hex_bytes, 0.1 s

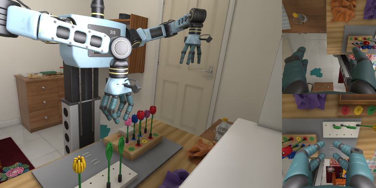R -62 231 531, 1 100 0, -64 1 -77, 20, tips 18 -18 131, 19 18 131, -19 18 131, -19 -18 131. L 265 60 918, 0 100 0, -65 0 -76, 112, tips 19 66 131, 19 -66 131, -19 -66 131, -19 66 131. Base. Camera 465, 2 27 96, 100 -7 0

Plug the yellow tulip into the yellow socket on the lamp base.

85391D817800800800D2A800800800800800800800800800800800800800800800800800800000800800800800800800800800800800800800800800800
